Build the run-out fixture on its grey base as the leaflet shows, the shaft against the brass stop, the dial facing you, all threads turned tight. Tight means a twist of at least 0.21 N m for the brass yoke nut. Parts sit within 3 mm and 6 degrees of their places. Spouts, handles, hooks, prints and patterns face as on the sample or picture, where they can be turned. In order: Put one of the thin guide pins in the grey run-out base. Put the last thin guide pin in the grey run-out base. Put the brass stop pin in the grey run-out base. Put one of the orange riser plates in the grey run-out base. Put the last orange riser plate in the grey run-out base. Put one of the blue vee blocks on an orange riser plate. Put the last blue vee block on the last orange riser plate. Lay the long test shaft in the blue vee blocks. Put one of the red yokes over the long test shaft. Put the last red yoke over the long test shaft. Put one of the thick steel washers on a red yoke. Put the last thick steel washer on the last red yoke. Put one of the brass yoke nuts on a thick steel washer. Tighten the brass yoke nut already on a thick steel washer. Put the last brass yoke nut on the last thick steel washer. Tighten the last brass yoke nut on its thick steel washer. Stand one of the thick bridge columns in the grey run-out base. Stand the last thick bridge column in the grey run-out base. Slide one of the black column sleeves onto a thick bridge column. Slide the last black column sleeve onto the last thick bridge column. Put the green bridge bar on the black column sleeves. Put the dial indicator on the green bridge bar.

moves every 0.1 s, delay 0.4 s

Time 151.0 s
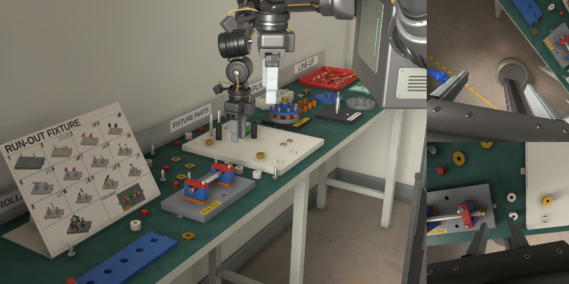C521 R522671680500600500544500590038e536576735 L527591535500600500503500600110e565512486

R533510548500487500500
R534510548501488500500
R532510546501488500500
R532511545500488499500
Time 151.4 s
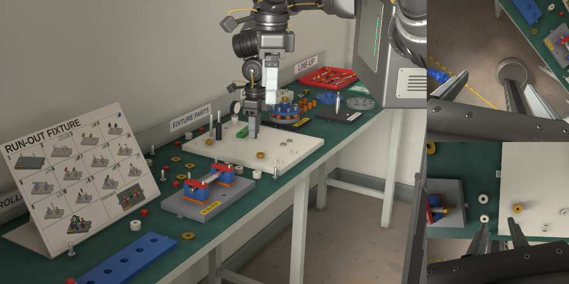C521 R535675698500600500528501596038e553577752 L527591534500600500503500600110e564512486

R531512545500488500500
R529513541500488500500
R524513534500488500500
R516512523500490500500
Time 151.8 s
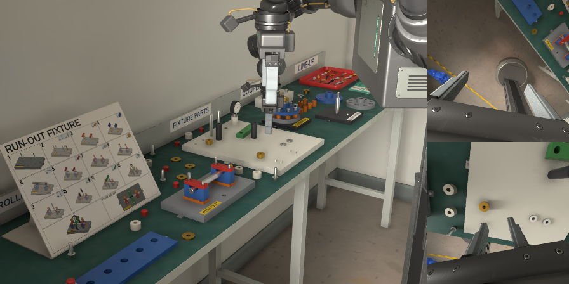C521 R549679718500600500511500599038e574577766 L527591535500600500503500600110e564512486

R508509512500493500500
R502505504
hold
hold
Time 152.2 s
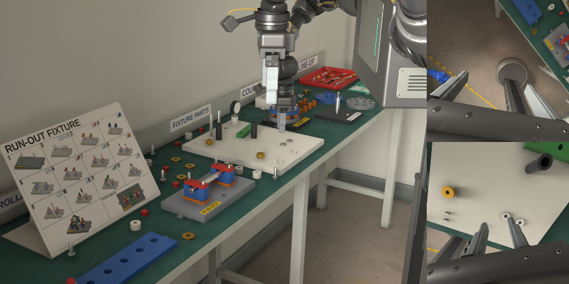C521 R560684733500600500494500600038e591576772 L527591535500600500503500600110e564512486

hold
R500502500
R500506500
R500512499
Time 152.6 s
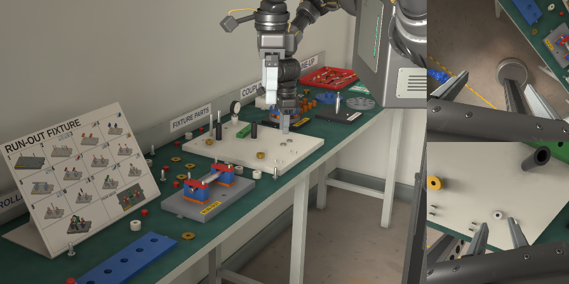C521 R561686735500600500490500599038e591577772 L527591534500600500503500600110e564512486

R500517499e490505497
R500520499
R500520500
R501517500
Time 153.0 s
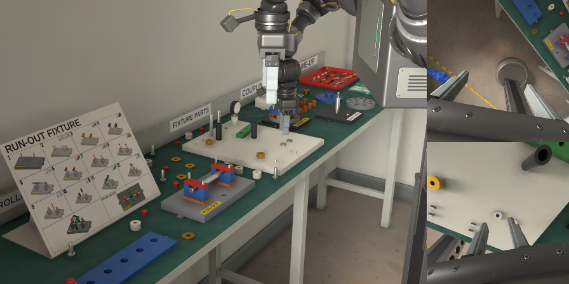C521 R561688735500600500490500600038e590578771 L527591534500600500503500600110e564512486

R501512500
R500506500
R500503500
hold
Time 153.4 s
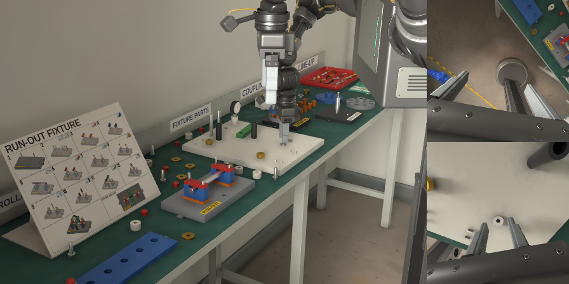C521 R561696735500600500490500600038e586581770 L527591534500600500503500600110e564512486

hold
R500500500500500500462
hold
hold
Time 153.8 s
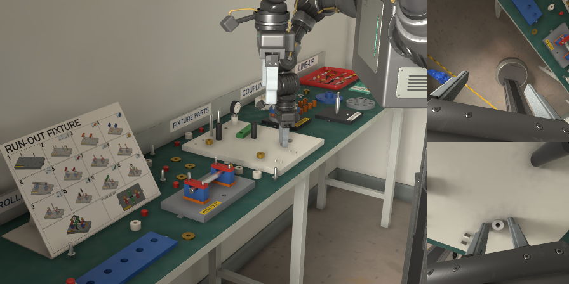C521 R561698735500600500490500599038e585582769 L527591534500600500503500600110e564512486

hold
hold
hold
R499494499
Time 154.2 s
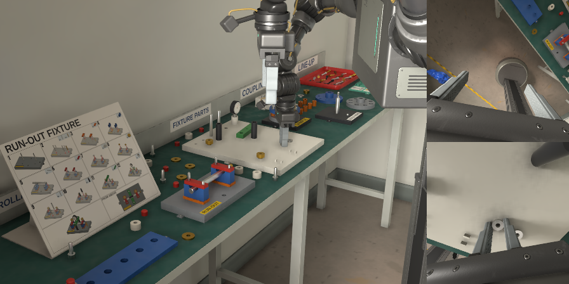C521 R561699735500600500490500599021e585582769 L527591534500600500503500600110e564512486

R497488496
R490481487500502500500
R482477476500503500500
R474478466500505500500
R469481459501507500500e455500482
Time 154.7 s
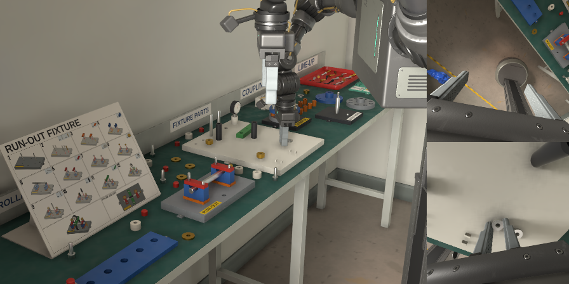C521 R561696734500600500490500600021e586581770 L527591535500600500503500600110e564512486

R467485456501508500500e447500475
R466488456500508500500
R467489456500509500500
R467489456500509499500
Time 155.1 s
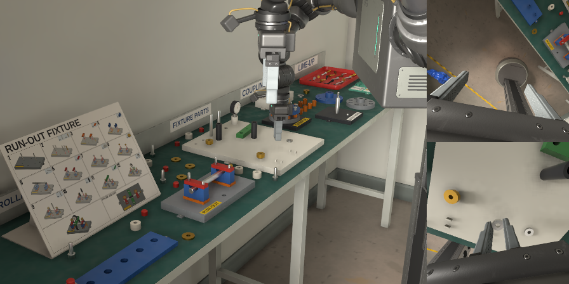C521 R551688722500600500497500600021e575580765 L527591535500600500503500600110e564512486

R466489456500508500500
R466490456500508500500
R467490456500508500500
R466489455500508500500e464495459
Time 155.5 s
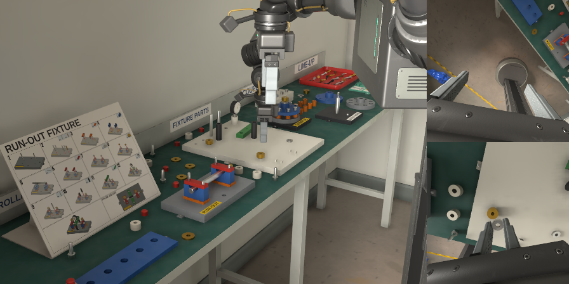C521 R537683704500600500509500600021e554581753 L527591534500600500503500600110e565512486

R466489455500508500500e467494458
R467489456500508500500e471494458
R467489455500508500500e474494457
R467490456500508501500
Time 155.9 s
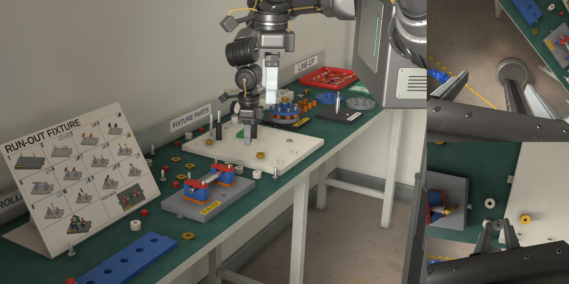C521 R524679686500600500520500598021e539580737 L527591534500600500503500600110e565512486

R466489456500509501500
R467490457500508500500
R466490456500508500500
R466490455500508501500
